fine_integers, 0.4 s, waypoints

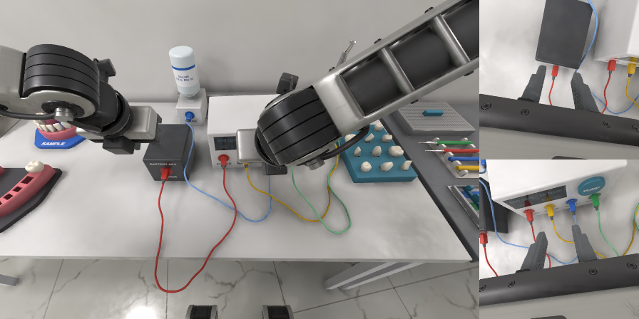R 386 -47 176, 57 4 -82, 7 -100 0, 39. L 413 194 174, 43 0 -90, 0 -100 0, 40. Base. Head 0 50. Camera 117 0 482, 64 0 -77, 0 -100 0
38628,-4658,17574,-29730,-1015,-9287,3894,41307,19363,17431,-30644,3,-6900,3993,0,0,0,11,8791

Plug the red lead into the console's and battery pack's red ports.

done
